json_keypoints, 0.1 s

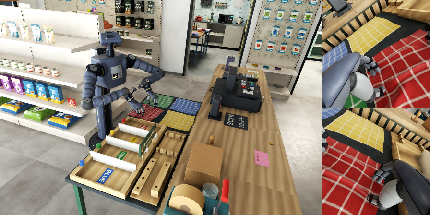R 471 -83 34, 5 19 -98, 100 6 6, 34, tips 15 22 124, 23 71 126, 6 71 125, -10 40 66, -22 39 59. L 460 87 34, 6 -18 -98, -100 -7 -5, 33, tips 15 -23 124, 24 -71 125, 6 -71 125, -10 -40 66, -22 -39 59. Base. Camera 1464 -1208 929, -50 72 -49, 80 59 5
{"right": {"points": [465.6, -105.1, 151.8, 444.1, -84.5, 32.5, 498.0, -81.0, 35.6], "thumb": [15.2, 22.3, 124.4], "index": [23.3, 71.4, 125.6], "middle": [6.0, 71.4, 125.4], "ring": [-9.7, 40.3, 65.9], "little": [-21.6, 39.1, 59.5]}, "left": {"points": [452.8, 108.8, 151.4, 433.8, 85.3, 32.2, 487.1, 89.0, 35.0], "thumb": [15.0, -22.7, 123.9], "index": [23.6, -71.4, 125.4], "middle": [6.2, -71.0, 125.0], "ring": [-9.8, -40.1, 65.7], "little": [-21.6, -38.5, 59.3]}, "base": [0.0, 0.0, 0.000]}

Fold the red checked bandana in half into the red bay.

{"right": {"points": [467.2, -104.9, 148.7, 445.6, -84.4, 29.3, 499.6, -80.9, 32.5], "thumb": [15.4, 22.0, 124.4], "index": [23.3, 71.6, 125.7], "middle": [6.0, 71.6, 125.5], "ring": [-9.7, 40.3, 66.0], "little": [-21.5, 39.1, 59.5]}, "left": {"points": [452.5, 108.1, 148.3, 433.1, 84.8, 29.1, 486.7, 88.0, 31.9], "thumb": [15.0, -22.9, 124.5], "index": [22.9, -71.3, 125.5], "middle": [6.2, -70.6, 125.2], "ring": [-9.4, -40.2, 65.9], "little": [-21.4, -38.5, 59.3]}}
